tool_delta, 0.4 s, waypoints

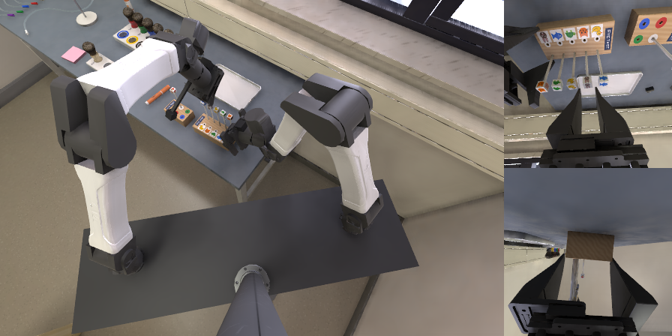R -74 697 406, -75 45 49, -55 0 -84, 75. L -144 580 471, 22 91 35, -84 0 54, 23. Camera 741, 0 92 38, 100 0 0

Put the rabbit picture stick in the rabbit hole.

R500499500501500500485 L500500500500501500500
